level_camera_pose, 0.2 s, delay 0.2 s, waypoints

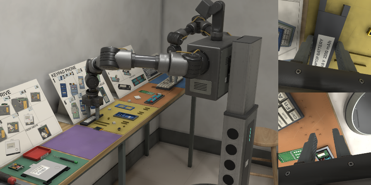R 230 724 2351, 0 100 0, 77 0 -64, 32. L -248 793 1897, 0 100 0, 89 0 -45, 44. Base. Camera 811, 0 32 95, 100 -1 0
R558681838500600500577500436032 L438698724500600500589500455044 B500500500

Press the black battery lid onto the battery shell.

R558681838500600500578500437032 L444685724500600500589500455034
